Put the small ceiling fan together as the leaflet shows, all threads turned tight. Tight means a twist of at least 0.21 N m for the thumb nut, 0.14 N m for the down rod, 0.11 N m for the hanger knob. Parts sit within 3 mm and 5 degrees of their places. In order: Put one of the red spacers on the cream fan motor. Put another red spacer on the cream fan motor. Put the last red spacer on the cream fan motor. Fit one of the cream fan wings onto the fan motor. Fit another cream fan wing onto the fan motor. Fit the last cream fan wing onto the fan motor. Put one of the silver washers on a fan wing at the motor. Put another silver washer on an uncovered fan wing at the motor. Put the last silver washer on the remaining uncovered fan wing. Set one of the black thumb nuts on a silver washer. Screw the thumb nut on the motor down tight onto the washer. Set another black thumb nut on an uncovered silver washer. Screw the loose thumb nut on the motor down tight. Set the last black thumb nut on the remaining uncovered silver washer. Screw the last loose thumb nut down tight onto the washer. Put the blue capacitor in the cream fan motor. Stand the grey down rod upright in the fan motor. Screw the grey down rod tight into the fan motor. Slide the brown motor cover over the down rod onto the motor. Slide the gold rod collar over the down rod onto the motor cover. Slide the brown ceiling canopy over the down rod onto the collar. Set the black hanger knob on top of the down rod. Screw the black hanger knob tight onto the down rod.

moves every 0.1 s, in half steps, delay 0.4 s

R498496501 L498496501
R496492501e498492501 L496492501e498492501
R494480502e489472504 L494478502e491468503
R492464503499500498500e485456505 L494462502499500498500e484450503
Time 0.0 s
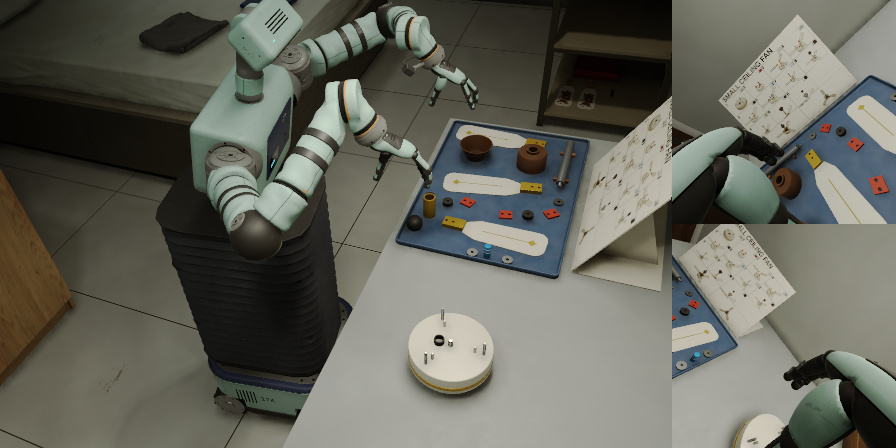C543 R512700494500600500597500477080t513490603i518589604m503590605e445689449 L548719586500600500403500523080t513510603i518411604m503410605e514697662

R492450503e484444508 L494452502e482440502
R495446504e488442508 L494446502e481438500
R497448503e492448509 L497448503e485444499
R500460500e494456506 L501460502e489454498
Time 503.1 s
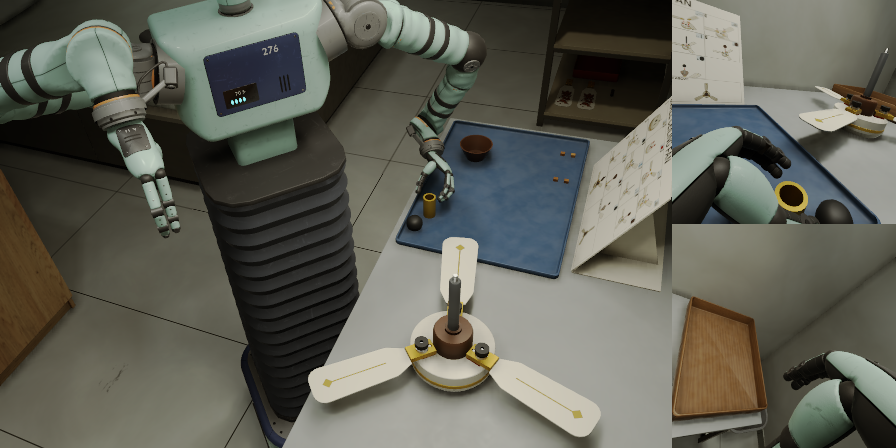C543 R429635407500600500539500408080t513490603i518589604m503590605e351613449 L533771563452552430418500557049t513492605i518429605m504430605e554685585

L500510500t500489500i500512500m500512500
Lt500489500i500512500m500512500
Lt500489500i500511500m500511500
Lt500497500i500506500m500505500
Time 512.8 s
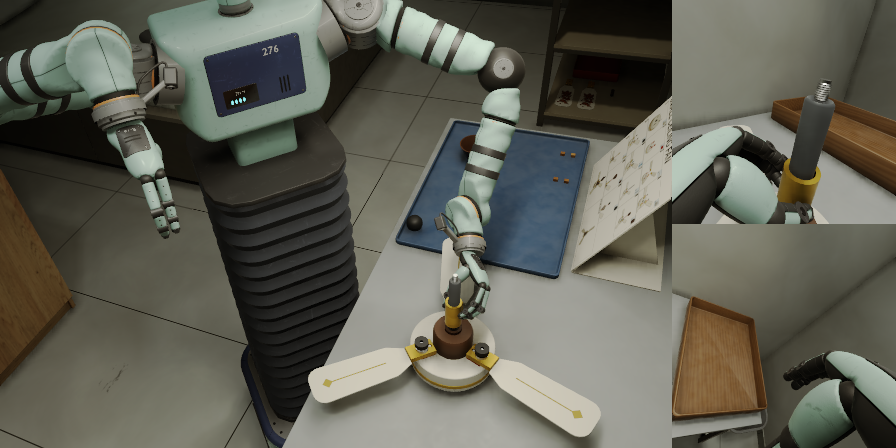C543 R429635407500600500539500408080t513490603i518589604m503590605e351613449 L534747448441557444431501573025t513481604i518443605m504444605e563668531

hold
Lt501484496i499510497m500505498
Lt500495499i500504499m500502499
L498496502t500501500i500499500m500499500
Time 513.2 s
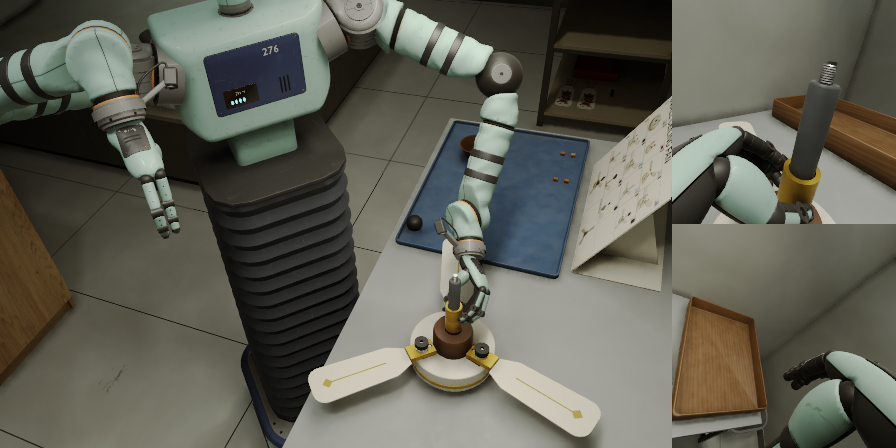C543 R429635407500600500539500408080t513490603i518589604m503590605e351613449 L534749448441557444431501573025t513481604i518443605m504444605e563669531

Lt500501500i500499500m500499500
Lt500502500i500498500m500498500
Lt500502500i500498500m500498500
Lt500505500i500494500m500494500
Lt500509500i500489500m500489500
hold
Lt500505500
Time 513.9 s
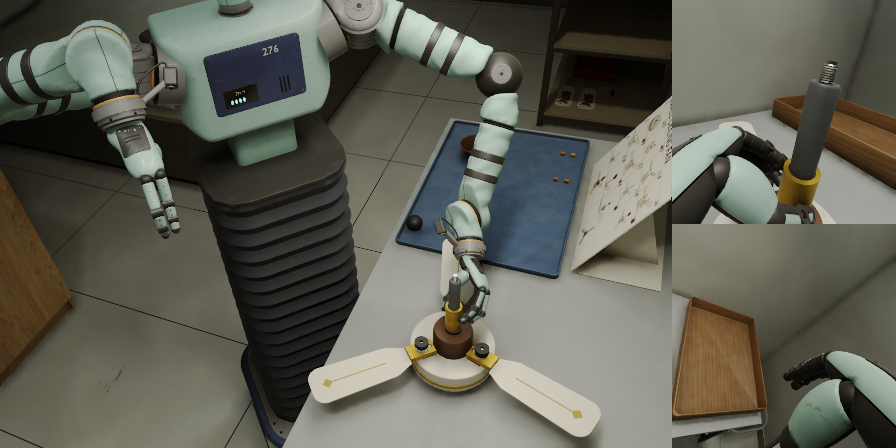C543 R429635407500600500539500408080t513490603i518589604m503590605e351613449 L534749448441558444431501573030t513484605i518440605m504441605e563669531

hold
Lm500499501
hold
Lm500499500
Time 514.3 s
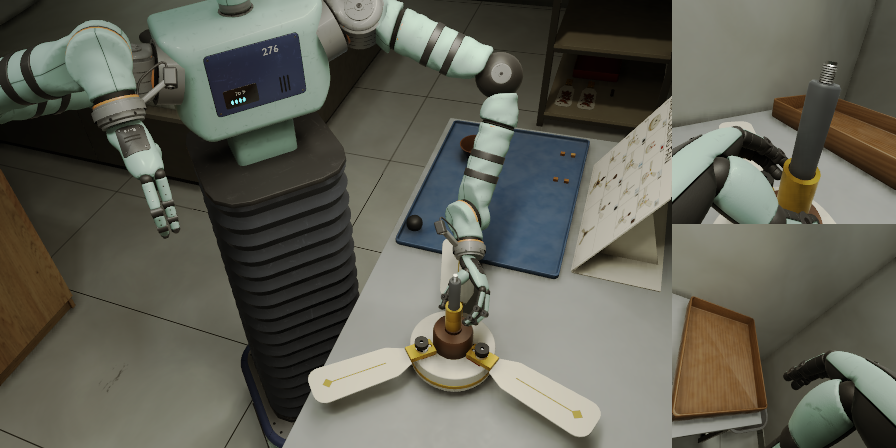C543 R429635407500600500539500408080t513490603i518589604m503590605e351613449 L534749448441558444431501573048t513492605i518430605m504431605e563669531

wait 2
L500496502
L506490507
L511484514
L517478521
L522474526
L525472527
L524472525500498500500t500497500i499503500m500503500
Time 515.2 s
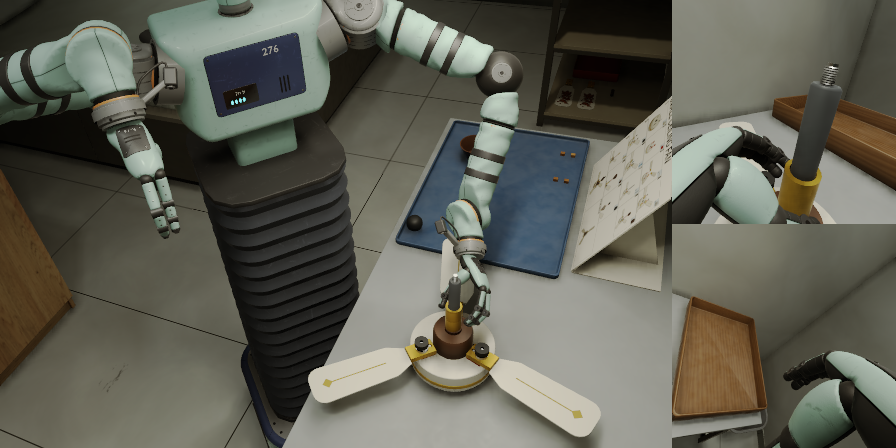C543 R429635407500600500539500408080t513490603i518589604m503590605e351613449 L535748449441558444431501573050t513493605i518430605m504429605e564667533

L520470524502488500500t500492500i499508500m500508500
L519470530506476501500t500488500i500511500m500512500
L528478551508466500500t500496500i500502500m500501500
L539484573510458500500t500490499i500506499m500502500
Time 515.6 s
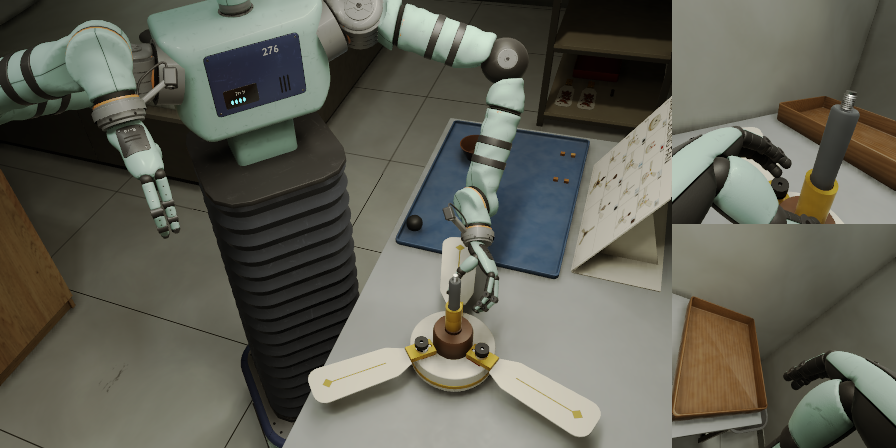C543 R429635407500600500539500408080t513490603i518589604m503590605e351613449 L540743454441558443431501572050t513492605i518430605m504429605e567662538

L548490594513454501500t499498500i500503500m500503500
L551496607513452503500t500497500
L550498612513452503500t500499500i500501500m500501500e504476554
L548500614513452505500t501489497i500507498m500502499e502474553
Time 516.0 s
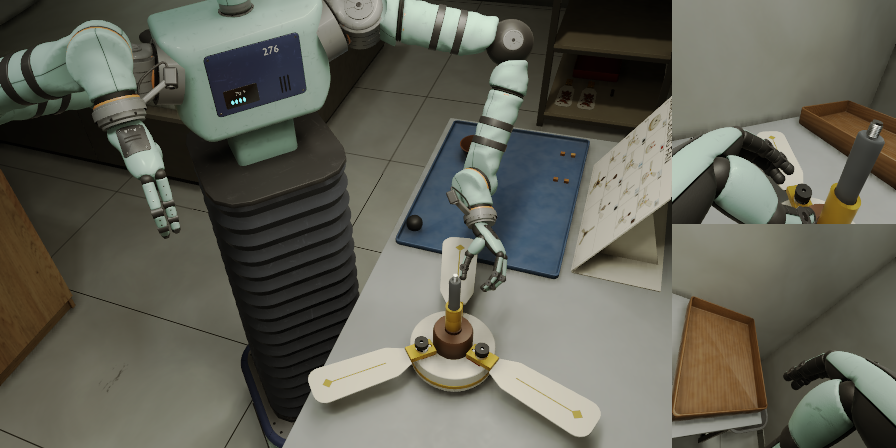C543 R429635407500600500539500408080t513490603i518589604m503590605e351613449 L546738462454561435418498557034t513484605i518437606m504437605e570655546

L545504617512452506500t500499500i500501500m500501500e500476555
L541506618512454506500i500499500
L537506619510456508500t499505501
L535506619508456508500
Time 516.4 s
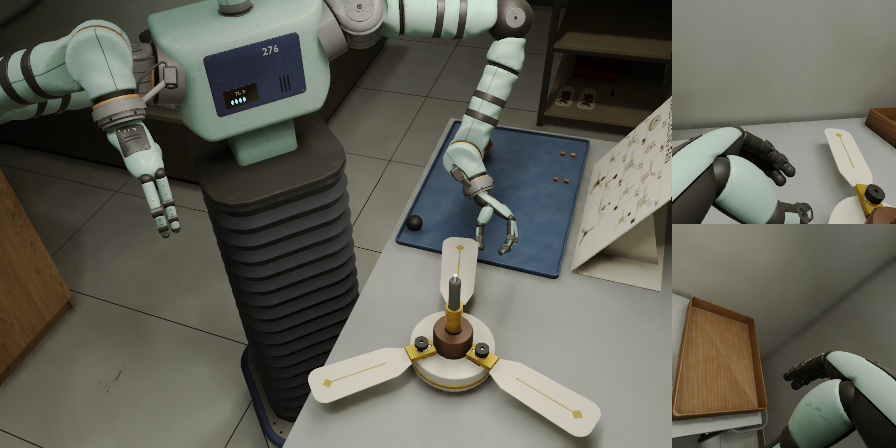C543 R429635407500600500539500408080t513490603i518589604m503590605e351613449 L558738486477567429403491523027t513480604i518441605m504440605e571649560

L532508622508456508500
L528510623509456510500
L524510622509456510500
L522510622507456511500
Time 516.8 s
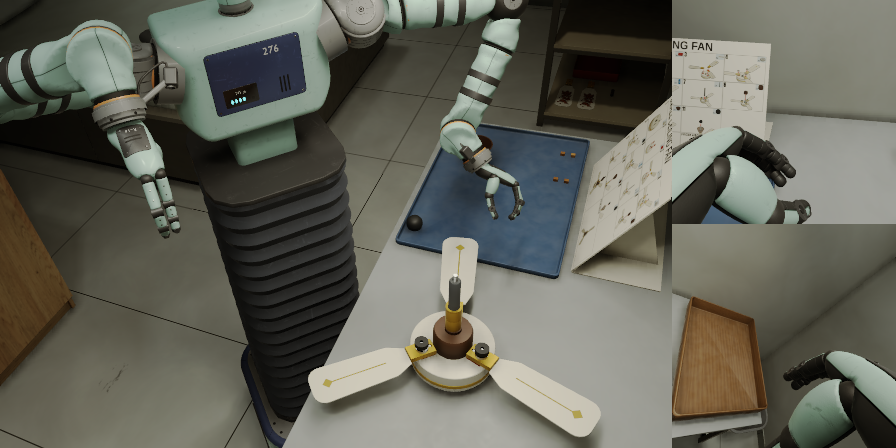C543 R429635407500600500539500408080t513490603i518589604m503590605e351613449 L568739512497572431402485488025t513479604i518442605m504441605e570644571

L517512621507458513500
L511514623505458513500
L508514623505456513500
L506516624503456514500
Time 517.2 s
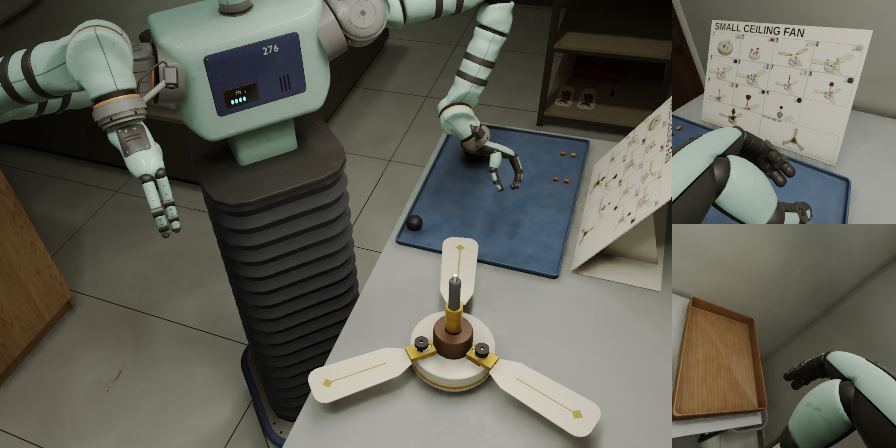C543 R429635407500600500539500408080t513490603i518589604m503590605e351613449 L575742539514577437413480456026t513480604i518441605m504441605e568639579

L499518623501456512500
L495520624503456512500
L491522621501456514500
L486524620499456515500
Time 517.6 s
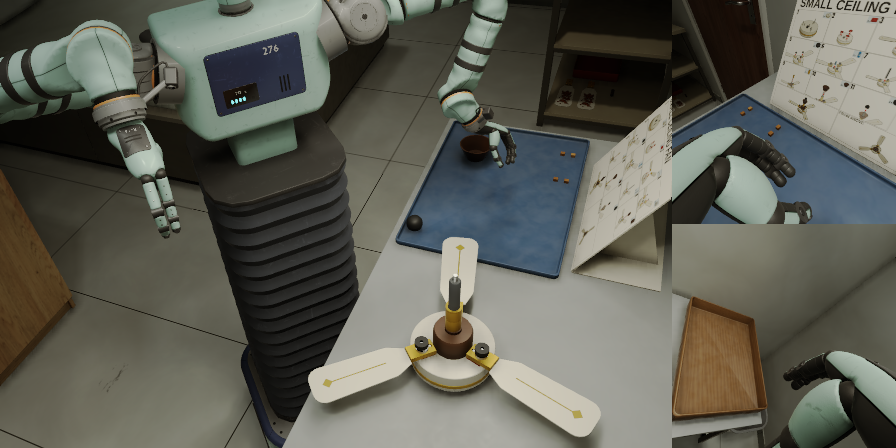C543 R429635407500600500539500408080t513490603i518589604m503590605e351613449 L578746566525581446434473429026t513480604i518441605m504441605e566636584

L482528619497456513500e501530504
L477532616497454513500
L471534607497456513500
L469536597496458511500
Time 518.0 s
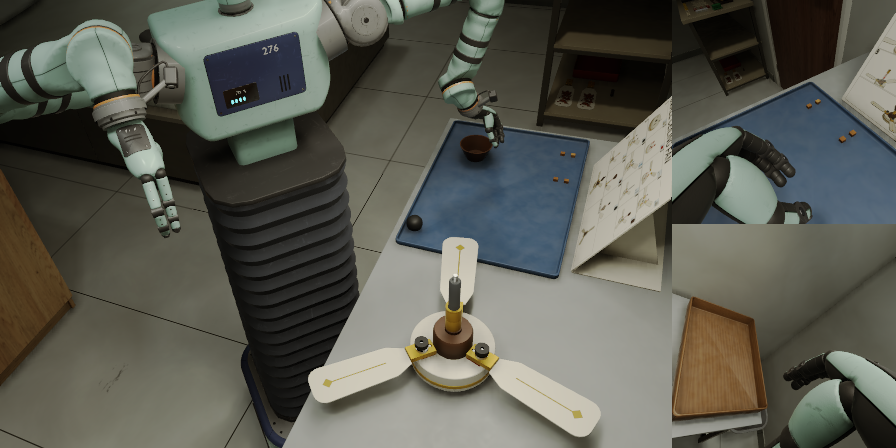C543 R429635407500600500539500408080t513490603i518589604m503590605e351613449 L577751594533583456464468412026t513480604i518441605m504441605e565638587

L471538578497462507500
L473536560497468505500
L478530540497476505500
L486522522498484502500
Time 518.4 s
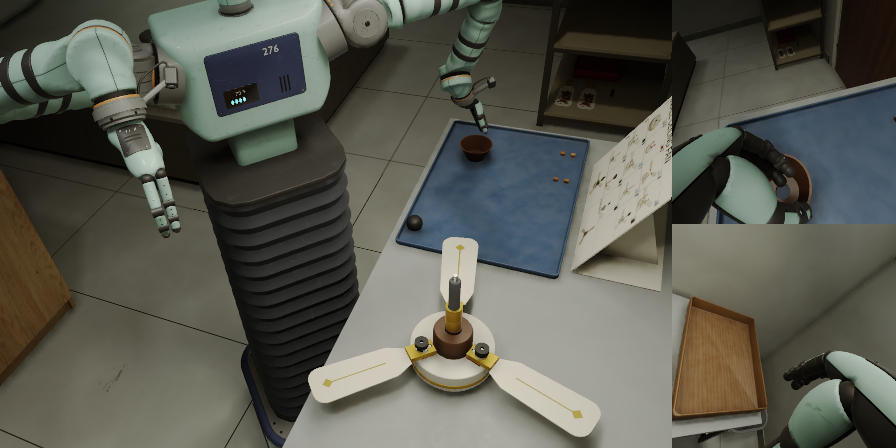C543 R429635407500600500539500408080t513490603i518589604m503590605e351613449 L573759619539585465498463407026t513480604i518441605m504441605e564648589

L494512508
L498502500
hold
hold
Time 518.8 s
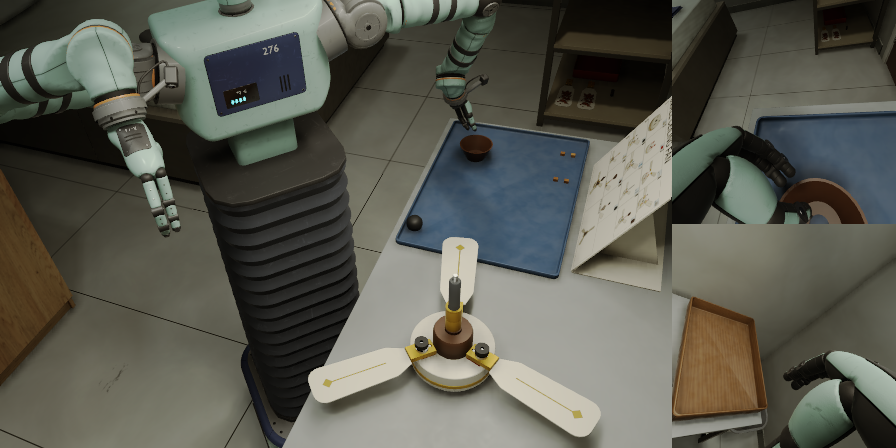C543 R429635408500600500539500408080t513490603i518589604m503590605e351613449 L568767631542586471520460410026t513480604i518441605m504441605e562656592

hold
hold
hold
L498496498
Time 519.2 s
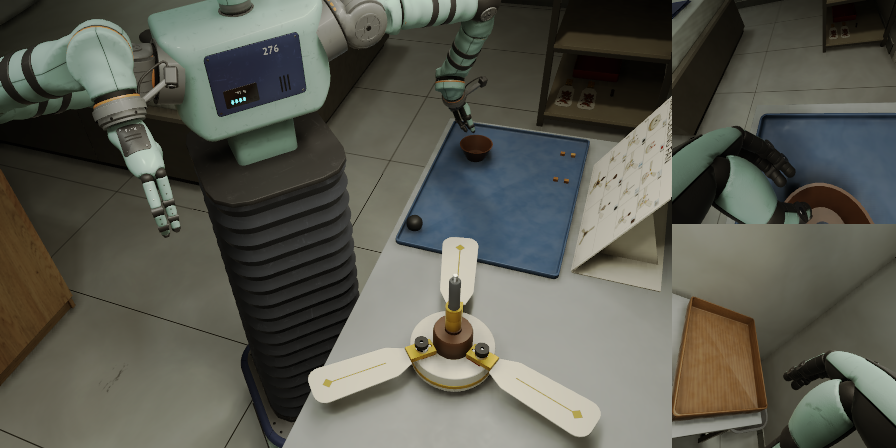C543 R429635407500600500539500408080t513490603i518589604m503590605e351613449 L567768631543586472521461411026t513480604i518441605m504441605e562657592

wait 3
L502512498
L503526497
L502530498
L500526500t500497500i500501500m500502500
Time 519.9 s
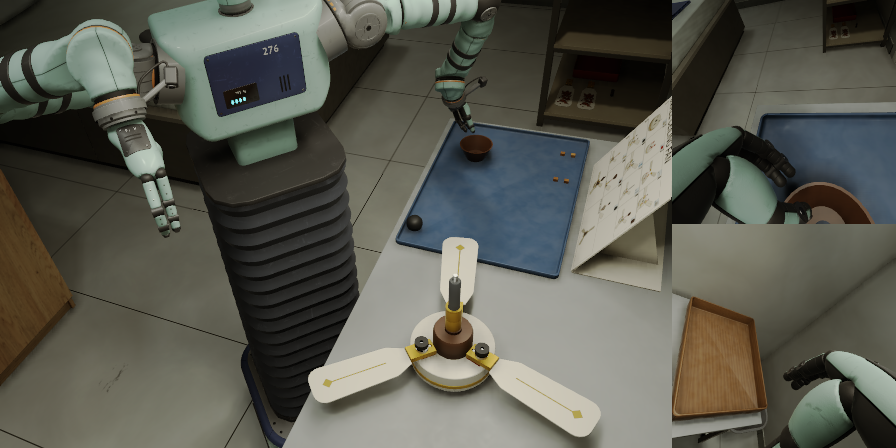C543 R429635407500600500539500408080t513490603i518589604m503590605e351613449 L567768631543586472521461411026t513480604i518441605m504441605e562656592

L498520500t500495500i500504500m500505500
L498514500
Lt500496500i500504500m500505500
Lt500497500i500504500m500505500
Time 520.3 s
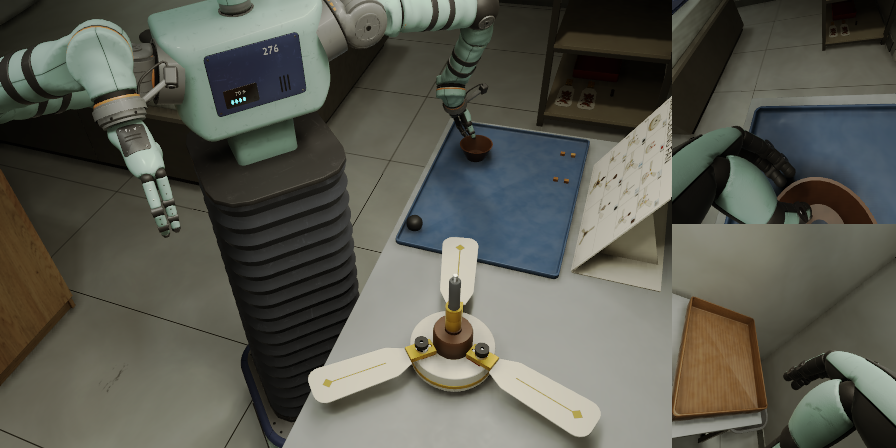C543 R429635407500600500539500408080t513490603i518589604m503590605e351613449 L568775630543586472521460411025t513479604i518442605m504441605e561663592

Lt500497500i500504500m500505500
Lt500497500i500504500m500505500
Lt500496500i500504500m500505500
Lt500496500i500504500m500505500
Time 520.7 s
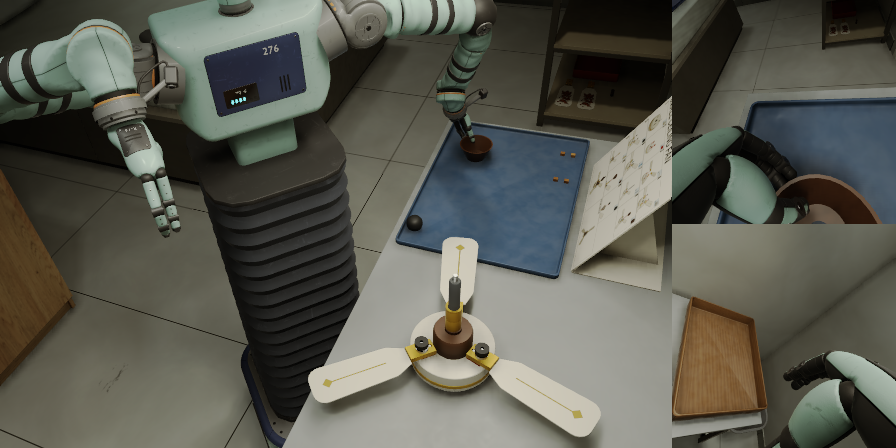C543 R429635407500600500539500408080t513490603i518589604m503590605e351613449 L568777630543586472521461411015t513474604i518446605m504447605e561665592

Lt500496500i500504500m500505500
Lt500496500i500504500m500505500
L498492500t500496500i500504500
L498488500t500501500i500505500m500500499
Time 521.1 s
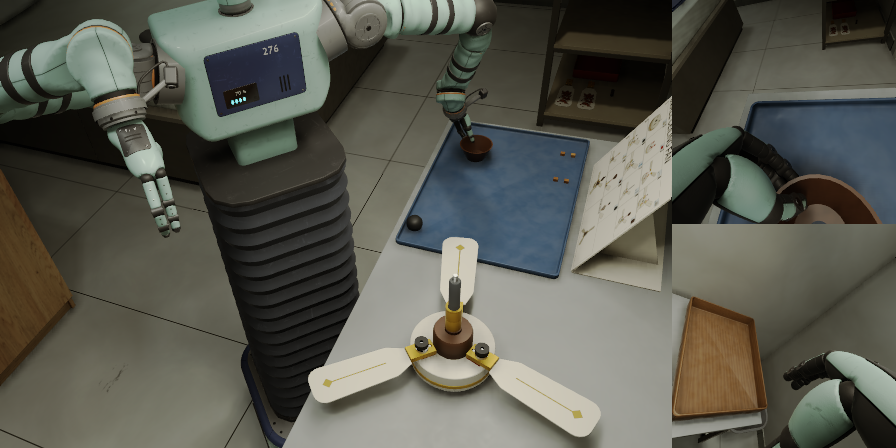C543 R429635407500600500539500408080t513490603i518589604m503590605e351613449 L568777630543586472521461411005t513470604i518451605m504453605e561665592

L498482498t500496499i500501500m500502499
L498476498t501488495i499505497m500505497
L498472500t502480492i499509495m500507497
L498470500t502479491i499511494m500508496
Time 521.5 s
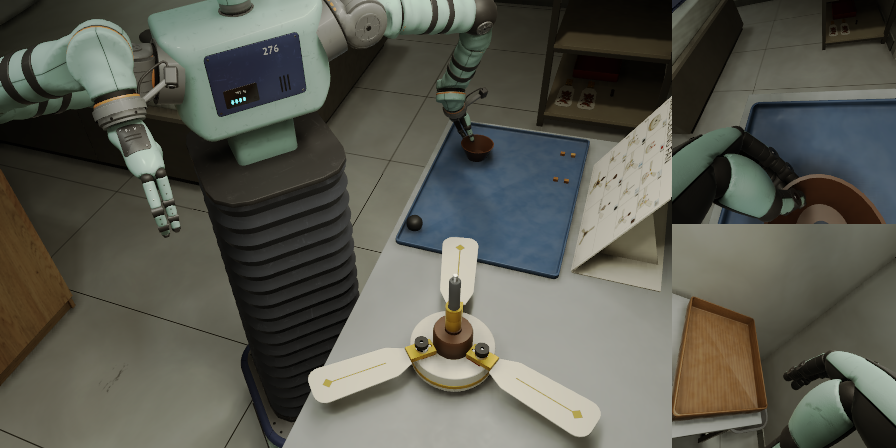C543 R429635407500600500539500408080t513490603i518589604m503590605e351613449 L568776631543586472521461411001t513469605i518455606m504456606e561664592

L498472500t502481492
L498478500
L500486500
hold
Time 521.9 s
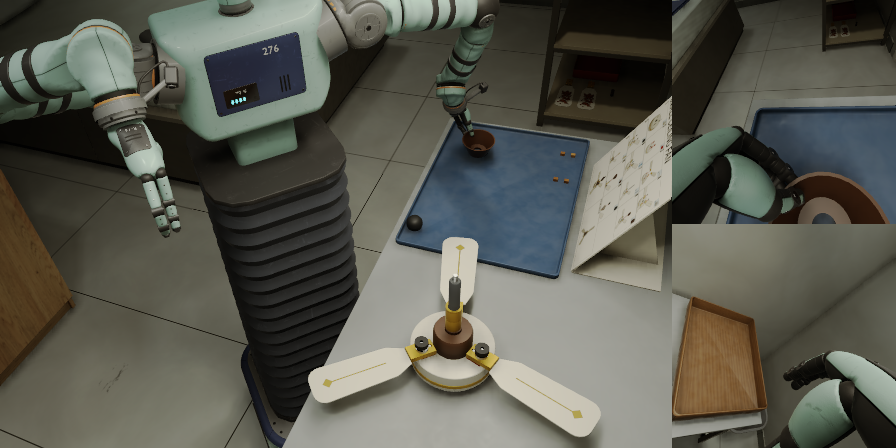C543 R429635407500600500539500408080t513490603i518589604m503590605e351613449 L568771630543586472521461411000t513467604i517456604m503457605e562659592

hold
L503478487
L510458473
L518448455
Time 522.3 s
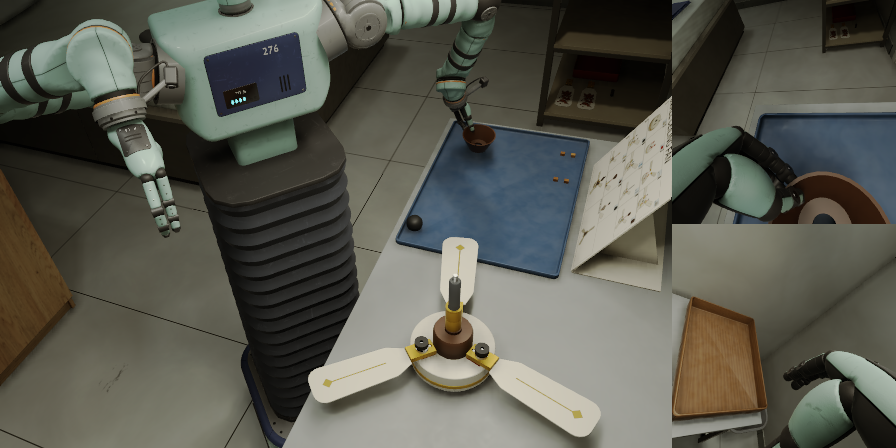C543 R429635407500600500539500408080t513490603i518589604m503590605e351613449 L568768630543586472521461411000t513467604i517456604m503458605e562656592

L524442435500500498500
L528436416499500496500
L529434403499500496500
L528436397
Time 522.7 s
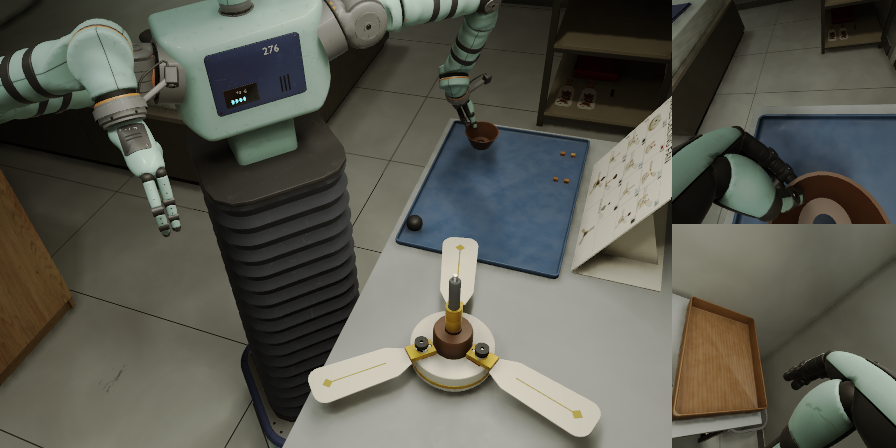C543 R429635408500600500539500408080t513490603i518589604m503590605e351613449 L571761625543586472521461411000t513467604i517456604m503458605e564648590

L525440392498500498500t501481492i500510496
L520442389497500497500
L516444390
L512446389498502498500
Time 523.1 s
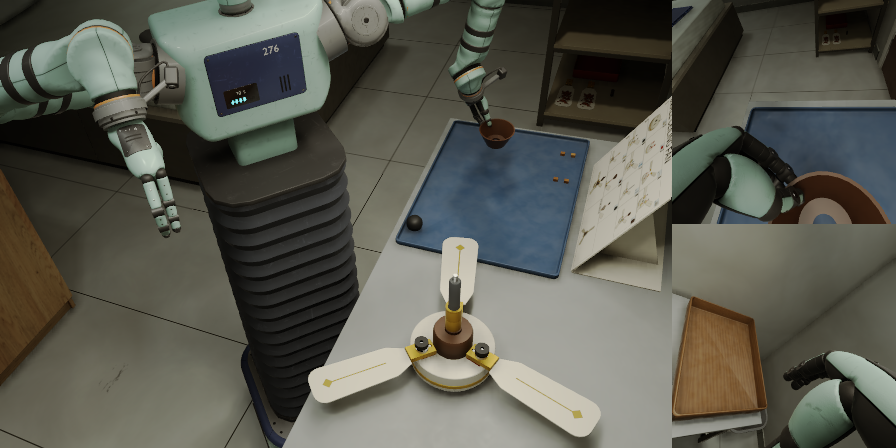C543 R429635407500600500539500408080t513490603i518589604m503590605e351613449 L577748605545585473521461410000t513467604i517456604m503458605e563630587

L506450384
L502452383498502498500
L498454384498502498500
L494456384498502498500
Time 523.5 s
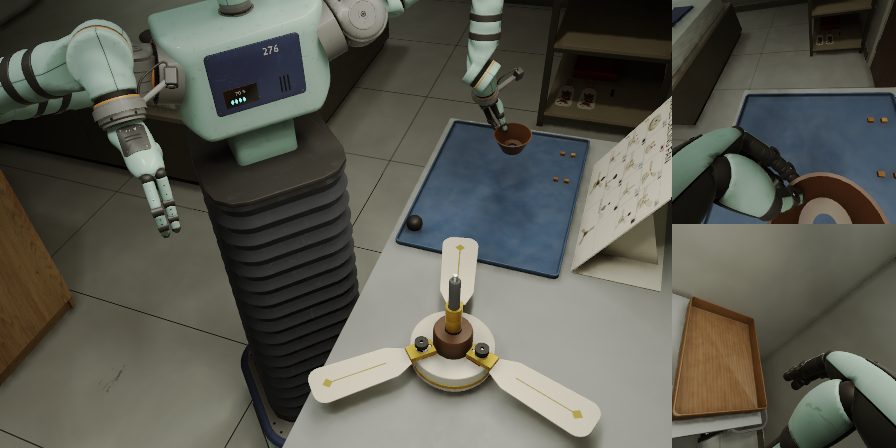C543 R429635407500600500539500408080t513490603i518589604m503590605e351613449 L581736580546584472520459411000t513467604i519456605m503458605e559621589

L488458384498502498500
L482458383496504499500
L475460383496504501500
L470464384496504501500e527526438
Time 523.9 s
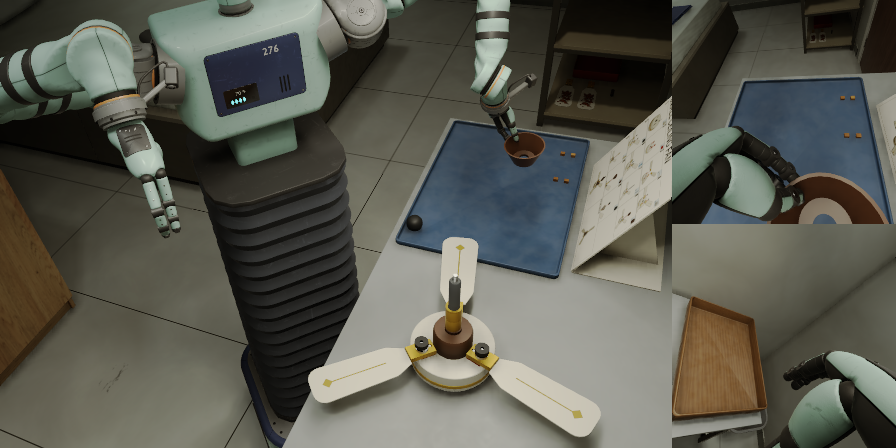C543 R429635407500600500539500408080t513490603i518589604m503590605e351613449 L581726554546584470518458411000t513467604i519457605m503458605e561622586

L466466387e526524424
L460466386496504501500t500482492i497510495m501508496
L454468387496504501500
L447470393496504501500
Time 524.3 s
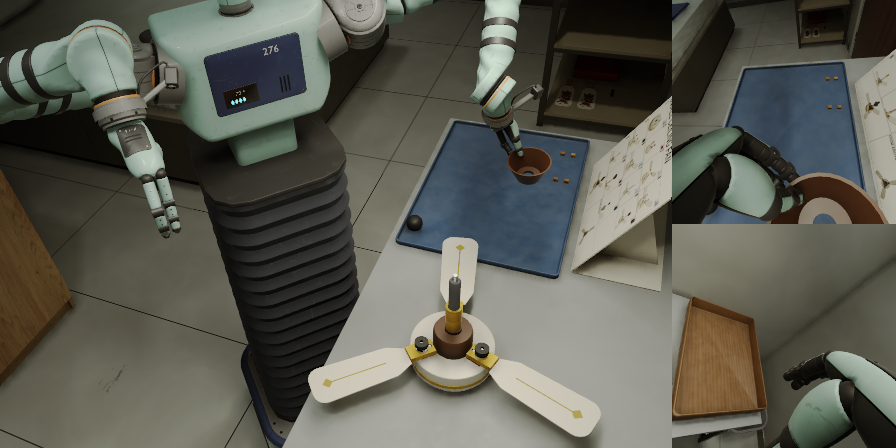C543 R429635407500600500539500408080t513490603i518589604m503590605e351613449 L576718527545583468516457411000t513467604i519457605m503457605e567628575

L443474394496504501500
L438476397496504501500
L432476399496506501500m503508495
L426480402497506503500
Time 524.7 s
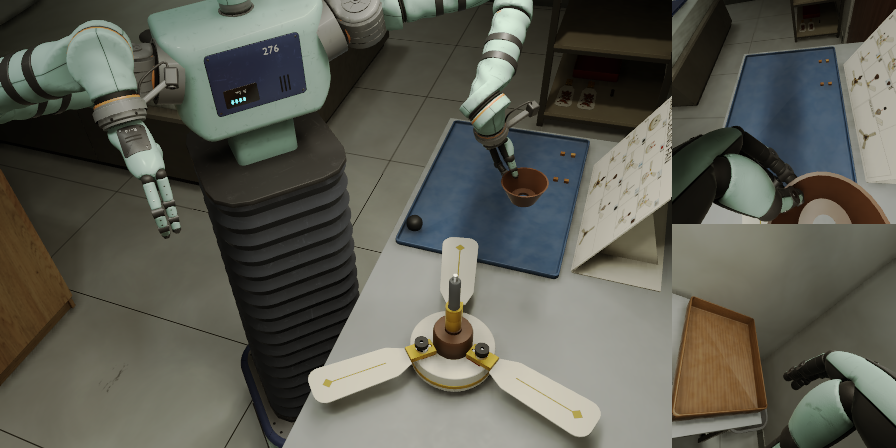C543 R429635407500600500539500408080t513490603i518589604m503590605e351613449 L567712502543583465514455412000t513466604i517456605m502458605e571633556

L421484405497506503500
L419488414m498506497
L423492423496504501500
L433498439497504503500
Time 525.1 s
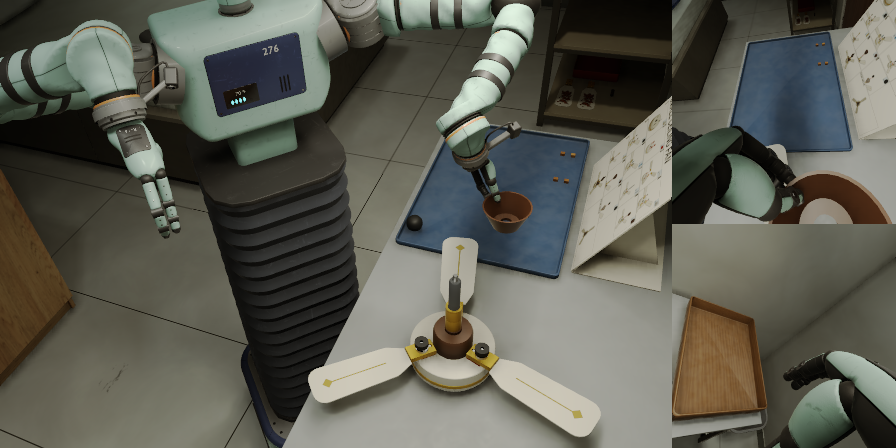C543 R429635407500600500539500408080t513490603i518589604m503590605e351613449 L552707479541583462512454412000t513467604i516456604m506458605e567635532

L445506457498504502500i500509496m500507496
L461512474
L478516486498502500500
L491510496
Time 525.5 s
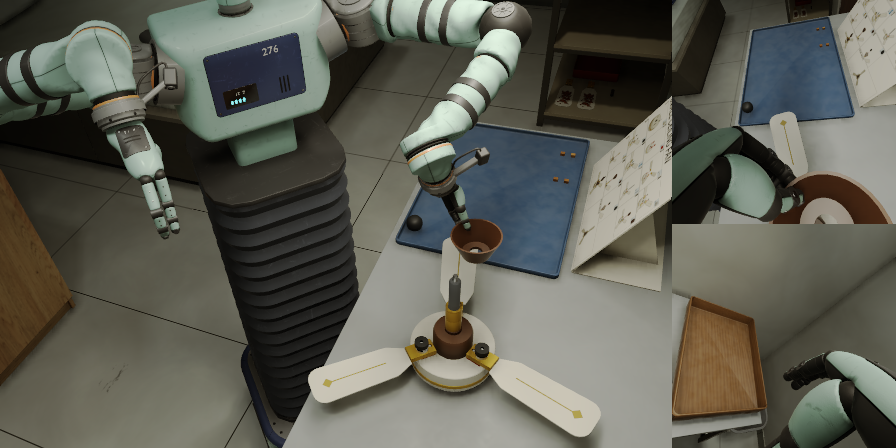C543 R429635407500600500539500408080t513490603i518589604m503590605e351613449 L535706461539583460510453412000t513467604i516456604m503458605e558637513

hold
hold
hold
hold
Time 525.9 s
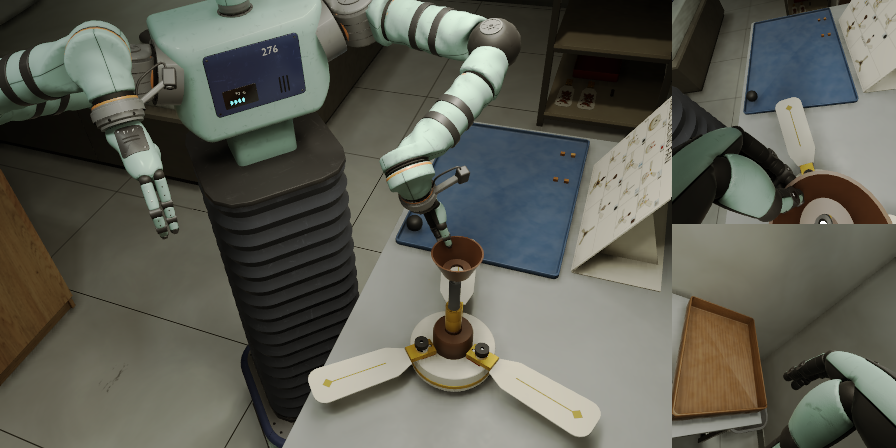C543 R429635407500600500539500408080t513490603i518589604m503590605e351613449 L529710457538583459509453412000t513467604i516456604m504458605e554640507

hold
L501498504
hold
L501496504
L501496504
hold
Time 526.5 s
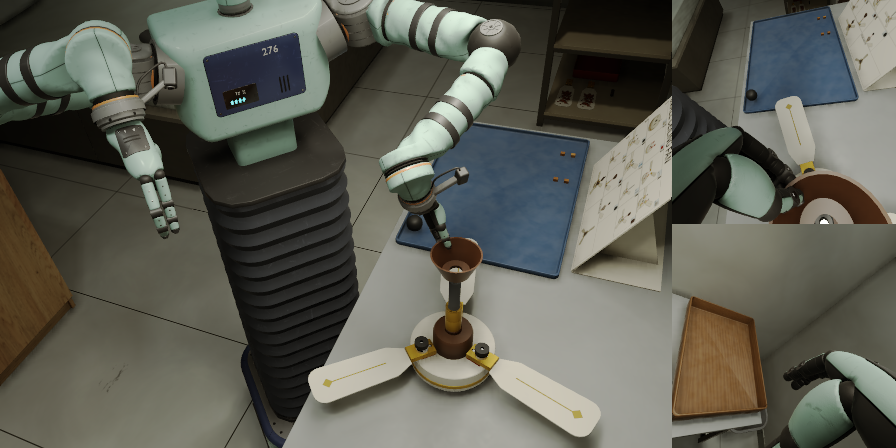C543 R429635407500600500539500408080t513490603i518589604m503590605e351613449 L529710457538583459509453412000t513467604i516456604m504458605e554640507

hold
L498504502502500502500
L498510502505500503500
L498514502
L500514502
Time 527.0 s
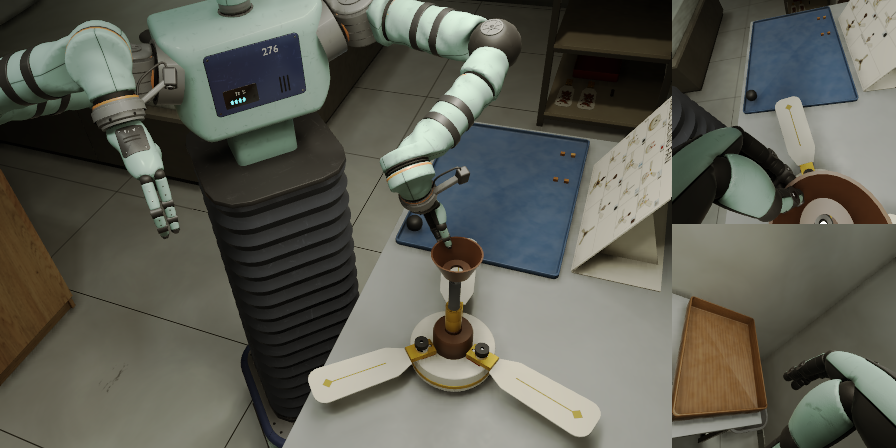C543 R429635407500600500539500408080t513490603i518589604m503590605e351613449 L530710457538583459509453412000t513467604i516456604m504458605e554640508

L500512502
L498508502
L498506502
L499504504
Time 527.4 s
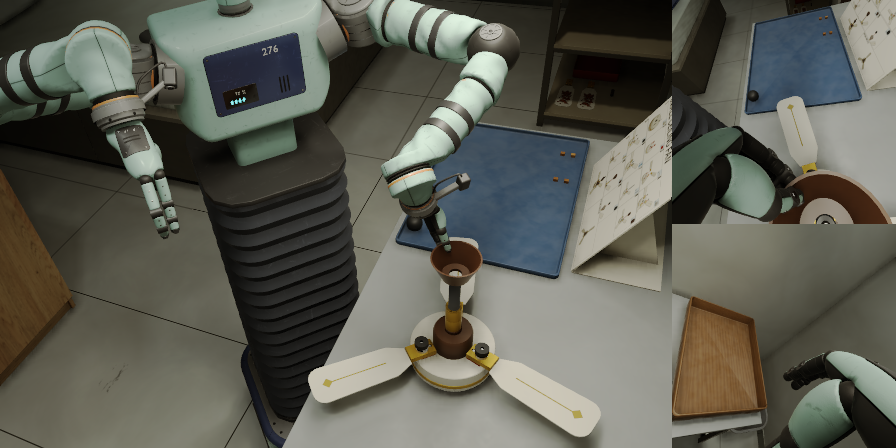C543 R429635407500600500539500408080t513490603i518589604m503590605e351613449 L529713457537584461509455411000t513467604i516456604m504458605e554642507

L501504504
L500504502500500502500
L500504502
L500504502
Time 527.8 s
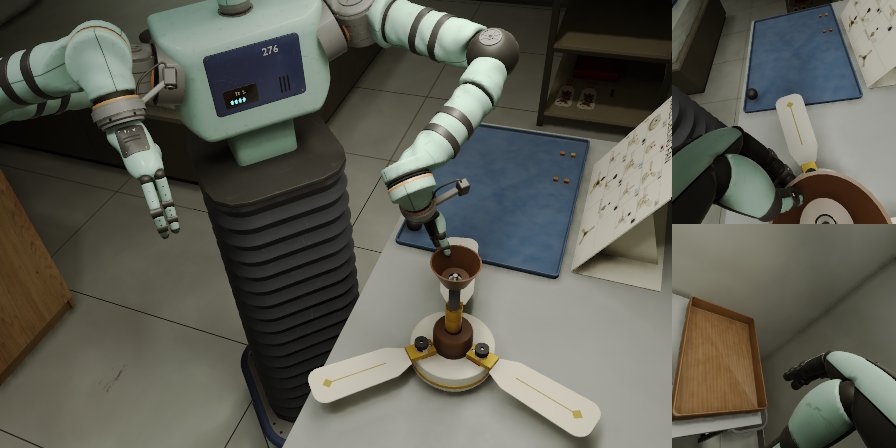C543 R429635407500600500539500408080t513490603i518589604m503590605e351613449 L529715457537584461509455411000t513467604i516456604m504458605e554644507

L498502502
hold
hold
hold
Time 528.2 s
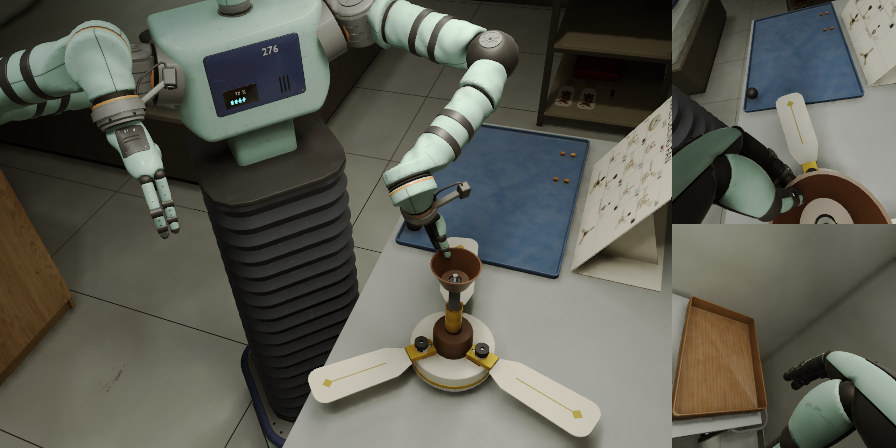C543 R429635407500600500539500408080t513490603i518589604m503590605e351613449 L529717457536585461510455411000t513467604i516456604m504458605e554645507

L501502504
L501510506
L501514504
L501516504t499481492m500508496
L501512504
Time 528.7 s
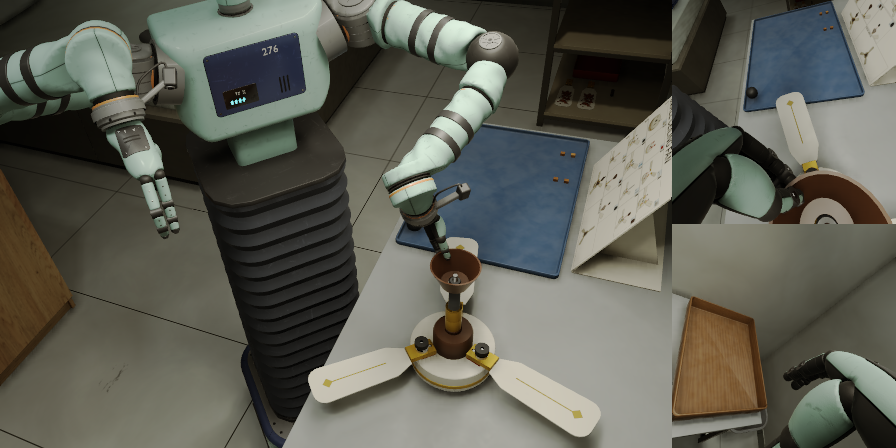C543 R429635407500600500539500408080t513490603i518589604m503590605e351613449 L529717457536585461510455411000t513467604i516456604m504458605e554645507

L500508502
hold
hold
hold
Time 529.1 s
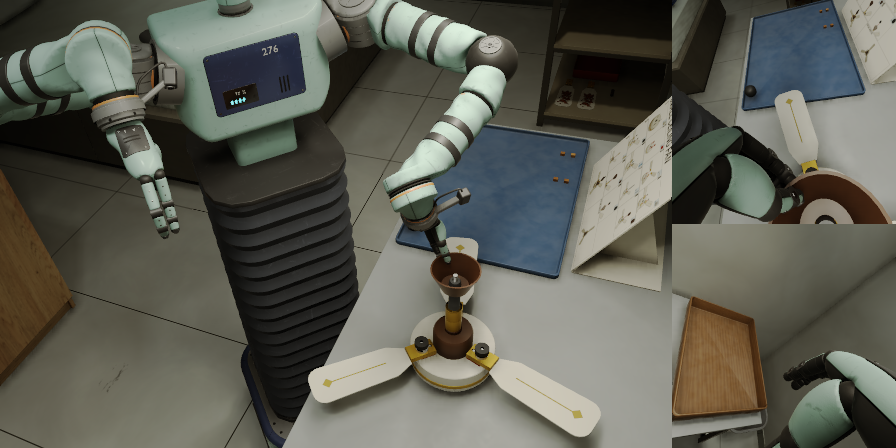C543 R429635407500600500539500408080t513490603i518589604m503590605e351613449 L530721458536585461510455411000t512467604i516456604m504458605e553648507

L499504504
L499510504
L498512502
L500514502
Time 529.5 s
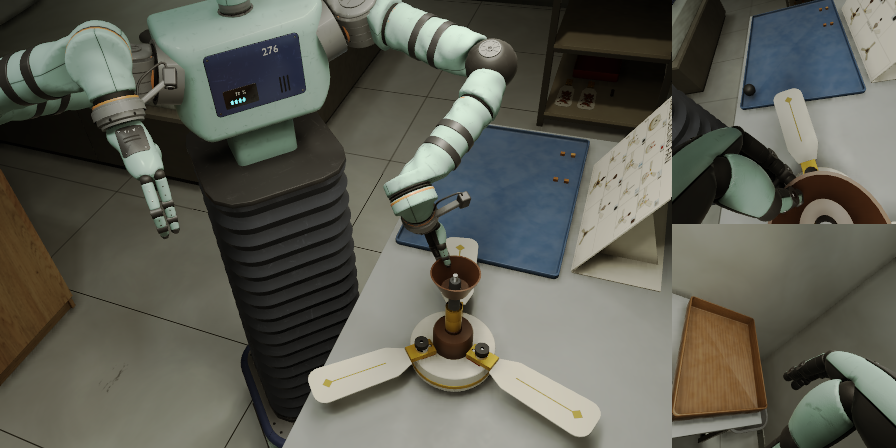C543 R429635407500600500539500408080t513490603i518589604m503590605e351613449 L530722457536585461510455411000t512466604i516456604m503458605e553648507

L500518502
L499522504
L499522504
L500520502
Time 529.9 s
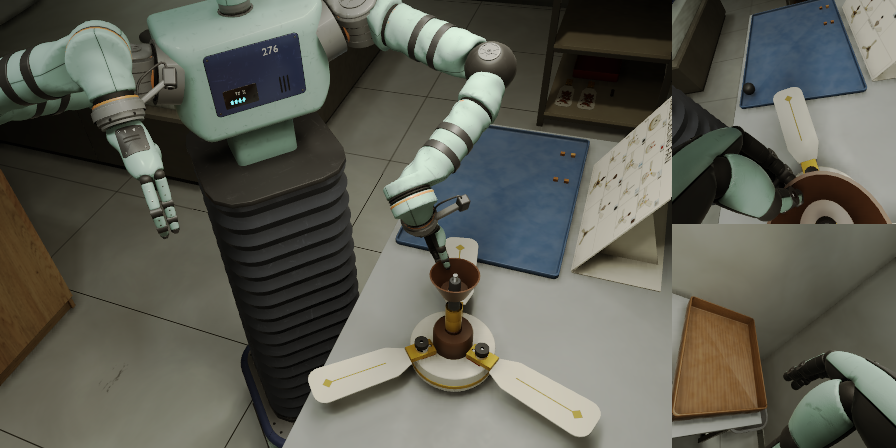C543 R429635407500600500539500408080t513490603i518589604m503590605e351613449 L529725458536585461510455411000t512466604i516456604m503458605e553651506

L500516502
L499512504
L499510504
L500506502
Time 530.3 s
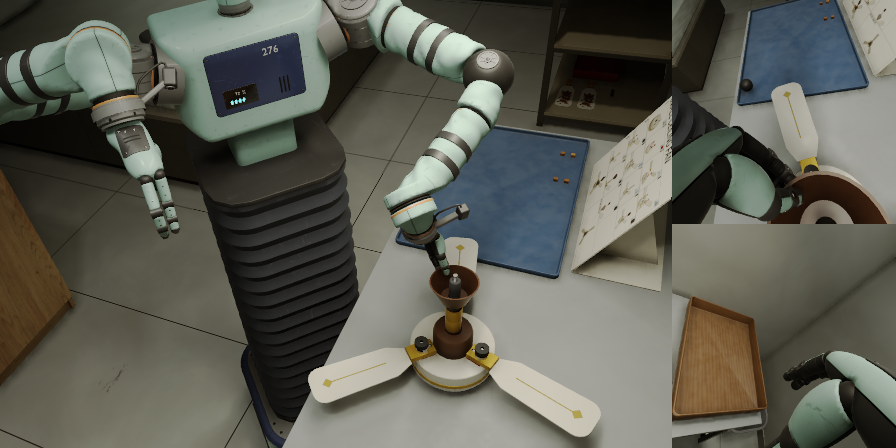C543 R429635407500600500539500408080t513490603i518589604m503590605e351613449 L529730458536585461510455411000t512466604i516456604m503458605e552655506

L500502502
hold
hold
hold
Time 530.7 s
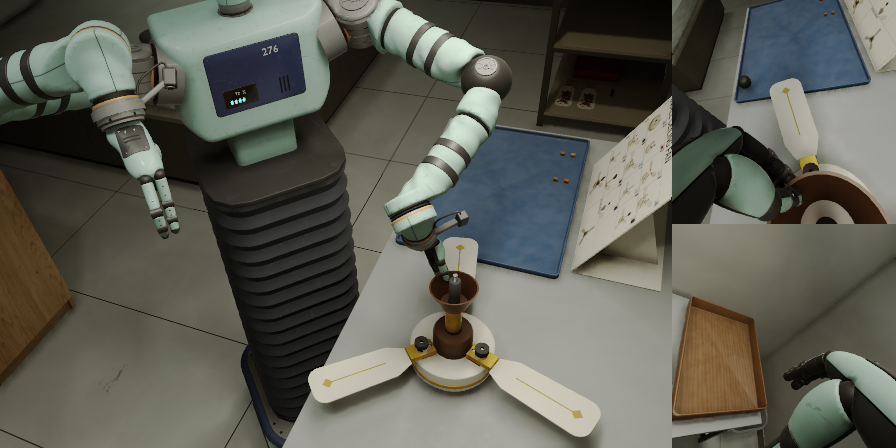C543 R429635407500600500539500408080t513490603i518589604m503590605e351613449 L529733458536585461510455411000t512466604i516456604m503457605e552657506

Lt500491496i500505498m501504497
Lt501500500i500501500m500501500
Lt500501500i500499500m500499500
Lt500501500i500498500m500498500
Lt499501500i500497500m500497500
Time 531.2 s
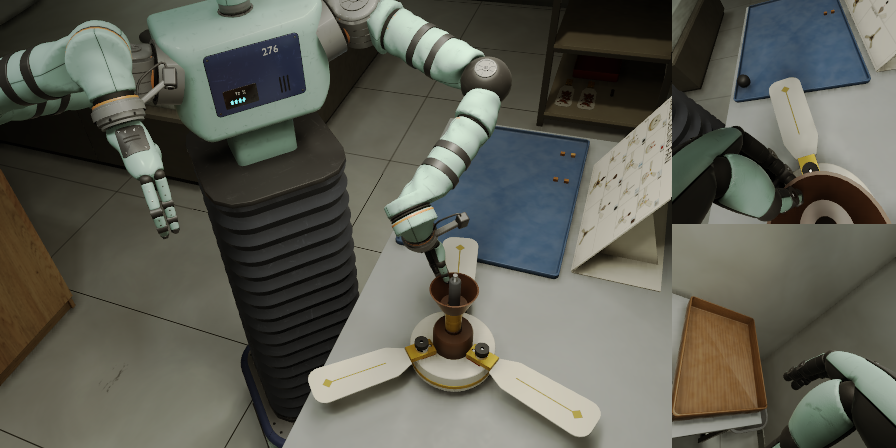C543 R429635407500600500539500408080t513490603i518589604m503590605e351613449 L529734458536585461510455411000t512467604i516456604m503457605e551657506

Lt499502500i500497500m500497500
Lt500506500i500494500m500492500
Li501495501
Lt501504500
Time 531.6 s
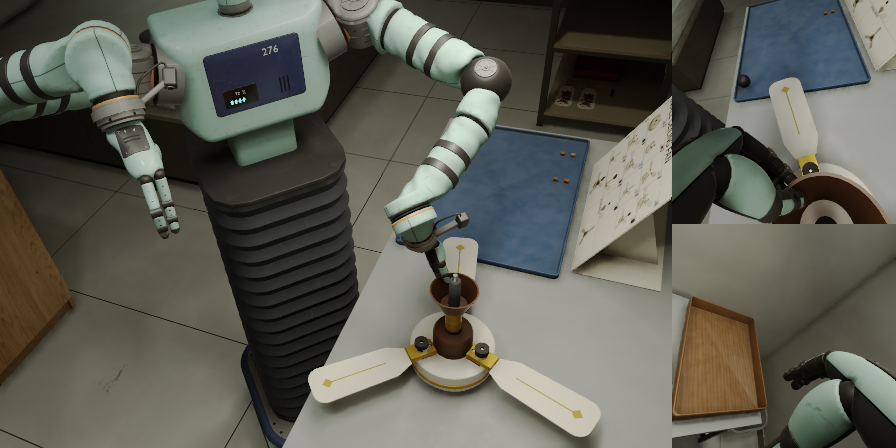C543 R429635407500600500539500408080t513490603i518589604m503590605e351613449 L529734458536585461510455411002t512469605i516454605m503455605e552657506

Lt501501500i501498500
Li501499500m500499500
hold
hold
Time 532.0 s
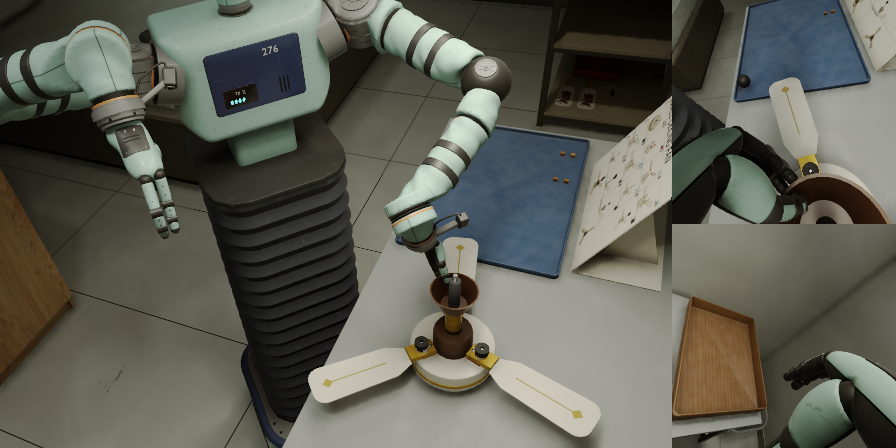C543 R429635407500600500539500408080t513490603i518589604m503590605e351613449 L529734458536585461510455411014t512475605i517448606m503448605e552657506

hold
L500492502
L500482502
L498472502
L500464502
L500458502
L498450502
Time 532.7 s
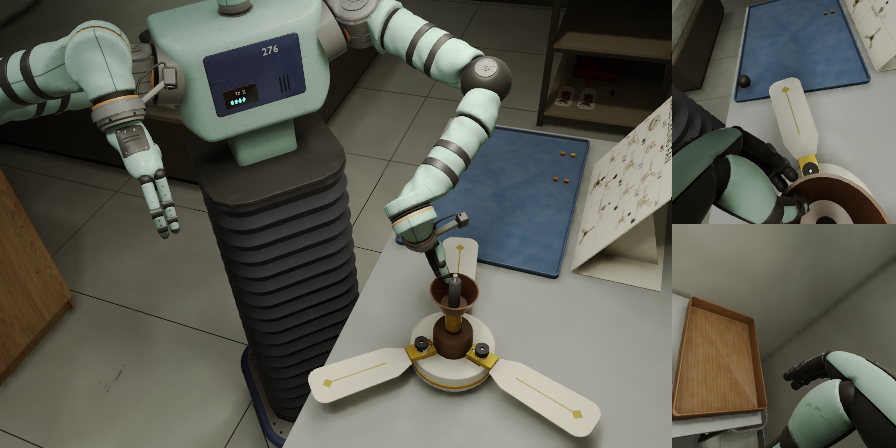C543 R429635407500600500539500408080t513490603i518589604m503590605e351613449 L529733458536585461510455411015t513474605i518447605m503447605e552656506

L500448502
L500454502
L501462514502504502500t500505500i500495500m500495500
L503468538506510507500t500511500i500489500m500489500
